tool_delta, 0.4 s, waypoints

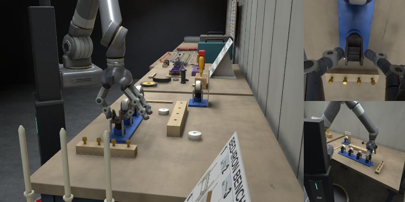R -126 345 1106, 1 100 1, 98 -1 -18, 43, tips 0 -35 176, 30 111 167, 0 32 178, -30 111 168. Base. Camera 443, 0 26 97, 100 1 0

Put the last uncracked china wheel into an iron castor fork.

R503501467500500499501t500499500i500512491m500500500r500513490 B500500500
